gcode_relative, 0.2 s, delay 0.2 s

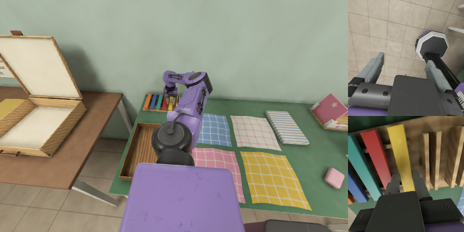R 129 -797 41, 0 0 -100, -100 1 0, 34. L 270 471 352, 0 0 -100, 0 -100 0, 94. Base. Head -86 48. Camera 55 -78 687, 5 -67 -74, -100 -7 0

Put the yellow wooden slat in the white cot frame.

T1 G91 G1 X-0.2 Y0.0 Z-3.2
